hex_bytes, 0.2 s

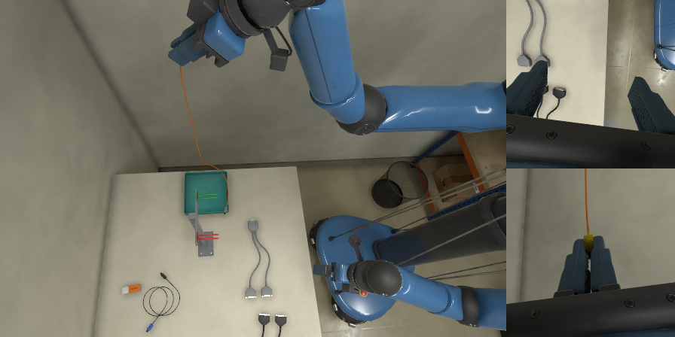R -91 351 355, -71 69 14, -11 9 -99, 9. L 294 902 70, -21 97 13, 97 22 -11, 94. Camera 1117, 6 91 41, 100 -6 0

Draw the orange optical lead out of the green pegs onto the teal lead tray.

7997C38708088967E0FFF8027FB7F5812809800000
